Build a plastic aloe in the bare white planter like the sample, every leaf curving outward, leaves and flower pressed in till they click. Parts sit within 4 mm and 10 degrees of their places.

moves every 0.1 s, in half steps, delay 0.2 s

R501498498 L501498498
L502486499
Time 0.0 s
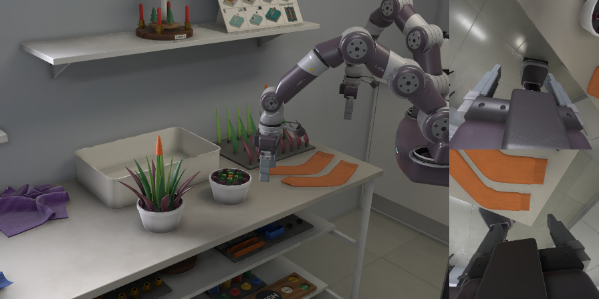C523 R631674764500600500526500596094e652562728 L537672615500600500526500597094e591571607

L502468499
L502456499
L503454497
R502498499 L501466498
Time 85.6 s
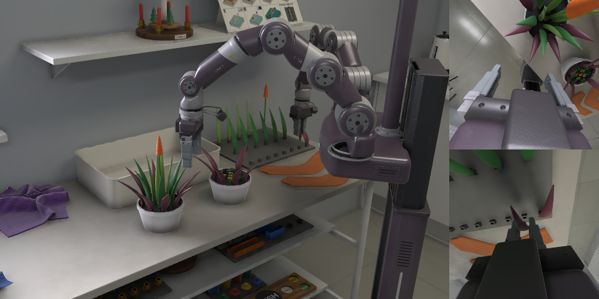C523 R588709802499600501578500563021e597594764 L480662615500600500520500598094e538567610

R465450435500522500500
R455454414500536500500
R449464403499550501500
R447472396497556500500
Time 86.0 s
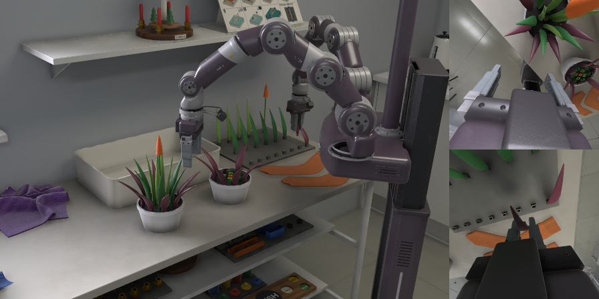C523 R581700790499600503587499549021e593582756 L480662615500600500520500598094e538567610

R447476396497556500500
R447478398499556501500
R449478397499556501500
R447478393497556500500
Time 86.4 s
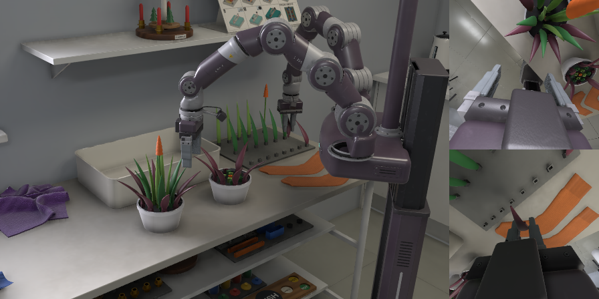C523 R571695771501600503599499514021e586576746 L479662615500600500520500598094e538567610

R447478393497554503500
R448480394497554503500
R447480396497556500500
R447480396497556500500
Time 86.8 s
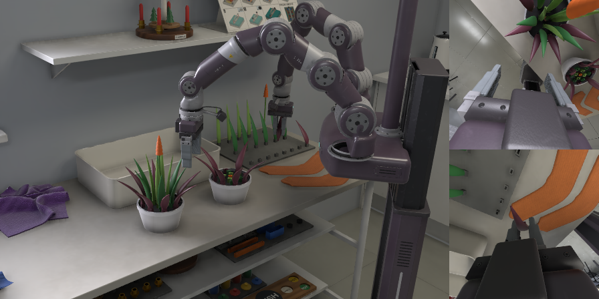C523 R557690746501600502595500467021e576569728 L479662615500600500520500598094e538567610

R448480394497554503500
R448480394497554503500
R447480393497556500500
R446482394497554500500
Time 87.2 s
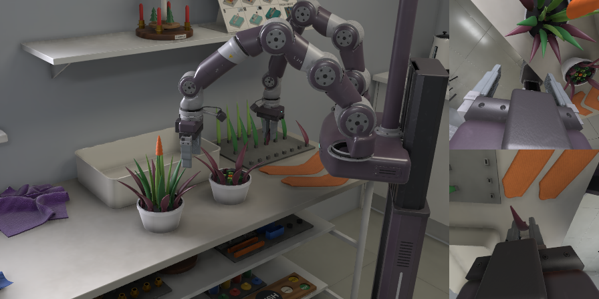C523 R546686723502600502573500432021e571566712 L479662614500600500520500598094e538567610

R446488394497554503500
R447498396497550503500
R450508401496544502500
R464528425497530500500
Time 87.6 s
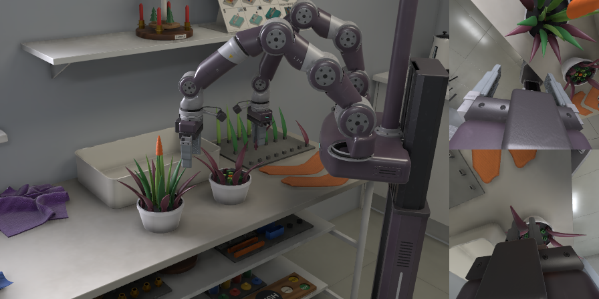C523 R534684701502600501541500409021e567566698 L479662614500600500520500598094e538567610

R477542454499514501500
R489542479
R497534494499502501500
R500520500
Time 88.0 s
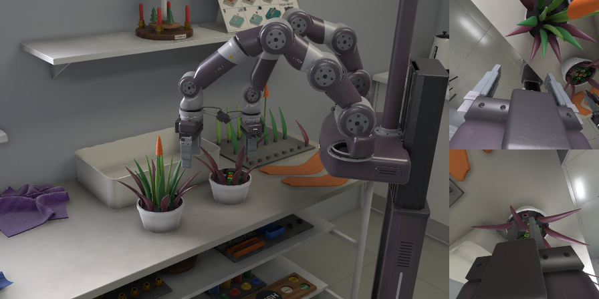C523 R528691690502600500528499404022e560573692 L479662614500600500520500598094e538567610

hold
R503500500
hold
hold
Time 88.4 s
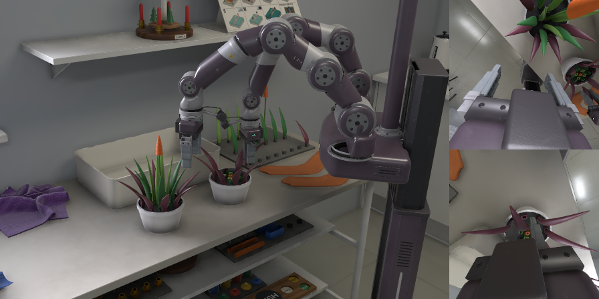C523 R527694690502600500528499404026e558575692 L479662614500600500520500598094e538567610

hold
hold
hold
R503500503
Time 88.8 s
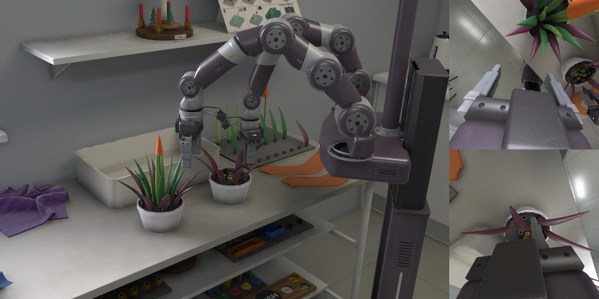C523 R528694690502600500528499404027e558575692 L479662614500600500520500598094e538567610

hold
hold
R501498501
hold
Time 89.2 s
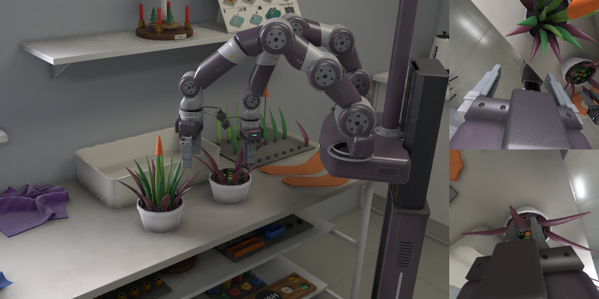C523 R528694690502600500528499404028e558575692 L479662614500600500520500598094e538567610

R501500501
R503512500499500501500
R503526500
R501530499
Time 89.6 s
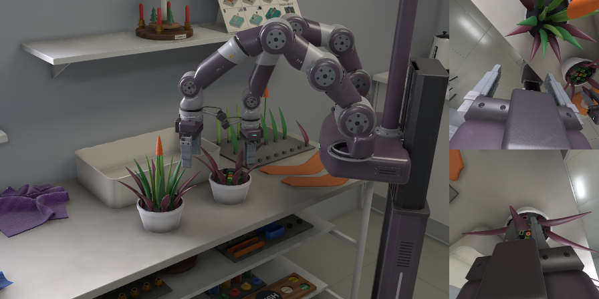C523 R528695690502600499528499404028e558576692 L479662614500600500520500598094e538567610

R501526499
R503520500
R503514500
hold
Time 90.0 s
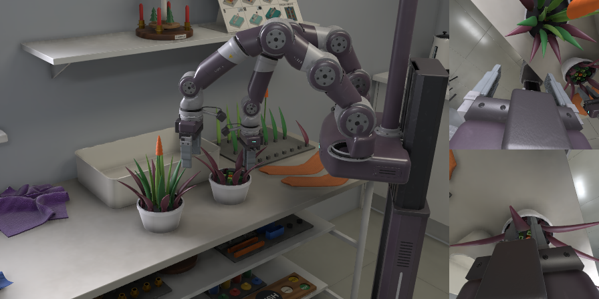C523 R527702690501600499528499404028e555581692 L479662614500600500520500598094e538567610

hold
hold
R503504500
R503512500
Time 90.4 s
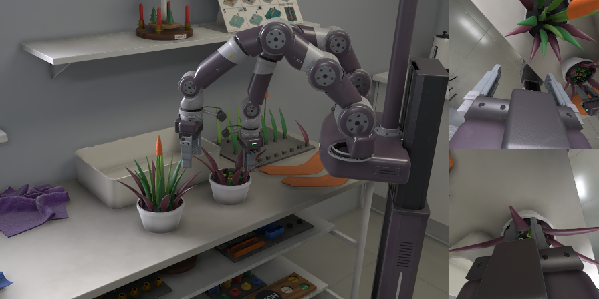C523 R528703690501600499528499404028e554582692 L479662614500600500520500598094e538567610

R503516500
R503516500
R503518500
hold
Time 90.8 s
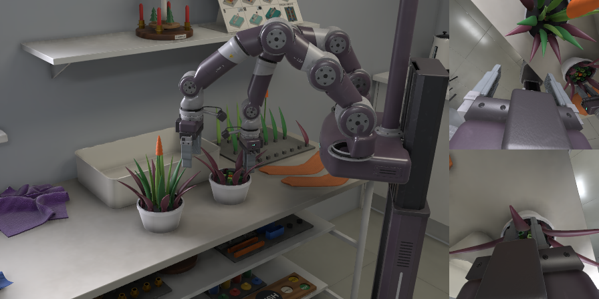C523 R527704690501600499528499404028e554583692 L480662614500600500520500598094e538567610

hold
R503508500
R503500500500500500510
R503498500500500500509
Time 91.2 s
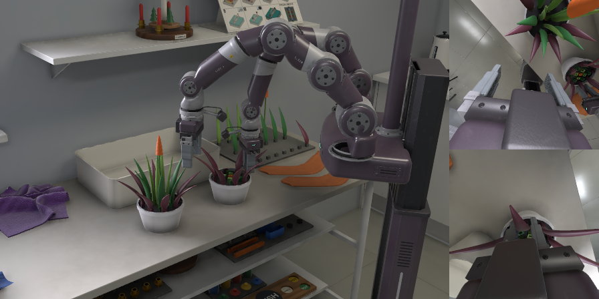C523 R527704690501600499528499404028e554583692 L480662614500600500520500598094e537567610

hold
hold
R503494500
R501482501
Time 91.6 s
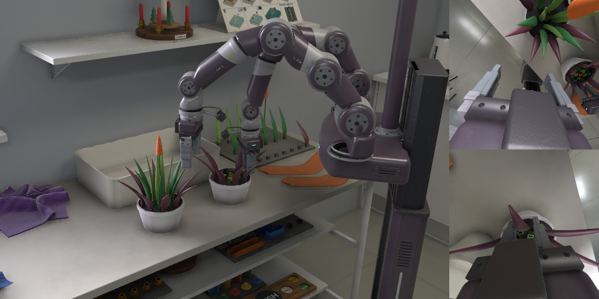C523 R528704690502600499528499404037e554583692 L479662614500600500520500598094e538567610

R503466503
R507440512500496500500
R515422528500490500500
R529424554500480500500
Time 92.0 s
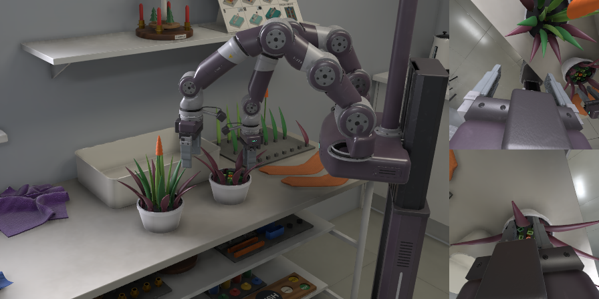C523 R528696691501600499529499404037e558576693 L479662614500600500520500598094e538567610

R544438579500468500500
R551456597501456499500
R554470606501450499500
R557484608501450499500
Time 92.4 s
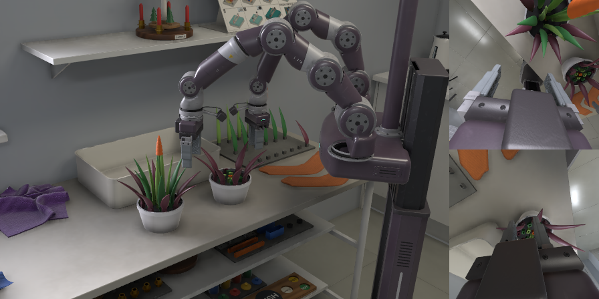C523 R536682706501600499550499413037e569565702 L480662614500600500520500598094e538567610

R560492608501450499500
R562496610503448500500
R562498610503448500500
R563498608503448500500
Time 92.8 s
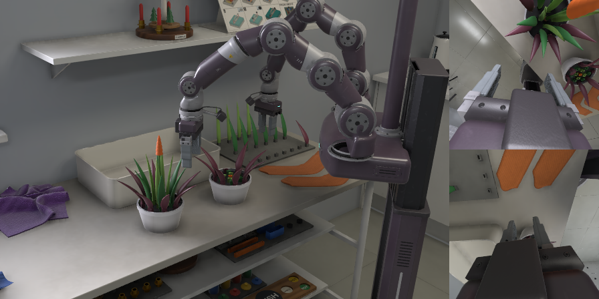C523 R549680729500600499579499438037e577562715 L479662614500600500520500598094e538567610

R563500608503448500500
R563500608503448497500
R566502608503448497500
R567502607503448500500
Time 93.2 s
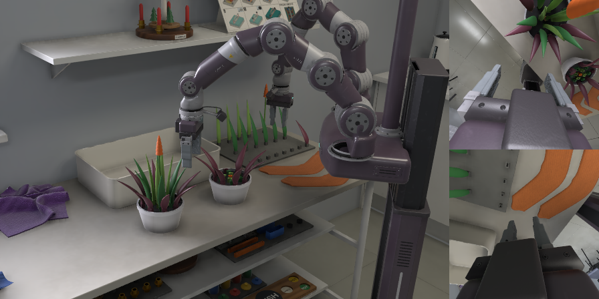C523 R561680752500600499596500473037e584563728 L480662615500600500520500598094e538567610

R566502605503450500500
R566504605501448499500
R567506604501448499500
R568508602504448498500
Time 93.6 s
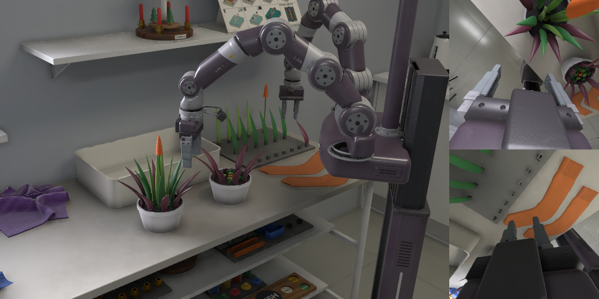C523 R575681775499600499599501511037e592566741 L480662615500600500520500598094e538567610

R567512601504450498500
R567522601501450499500
R564534596501454499500
R552550576501466499500
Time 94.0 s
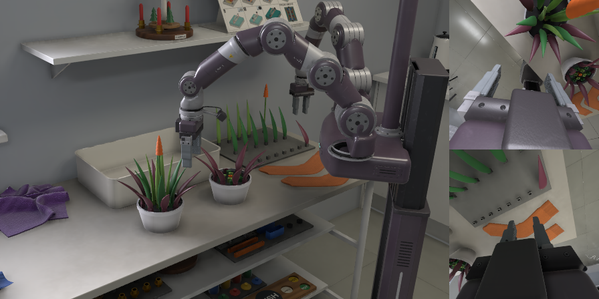C523 R589684797499600499588501548037e600575754 L480662615500600500520500598094e538567610

R539560555503480500500
R522554529503490500500
R509538508
R503520500
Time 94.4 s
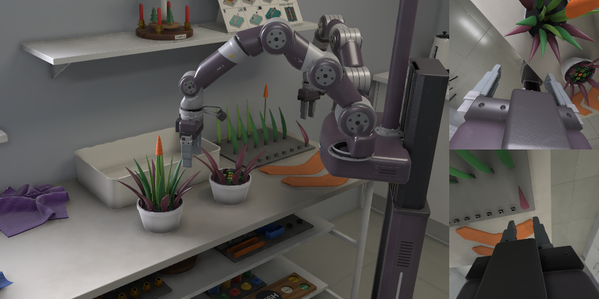C523 R597696810499600499578501562037e604588764 L480662615500600500520500598094e538567610

hold
hold
hold
hold
